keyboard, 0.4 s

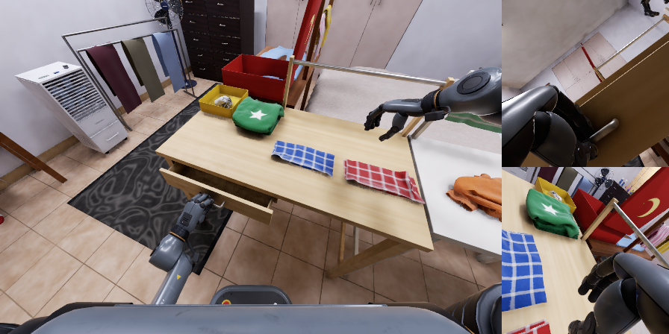R 409 352 446, -3 100 8, -39 -8 92, 36, tips 17 20 124, 26 73 125, 6 73 125, -15 73 121. L -158 608 323, 36 57 74, -23 82 -52, 4, tips 16 -34 123, 24 -54 123, 6 -54 123, -13 -54 121. Base. Head 0 50. Camera 1310, 0 77 64, 100 0 0

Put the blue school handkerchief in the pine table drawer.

L> a14 s32 x4
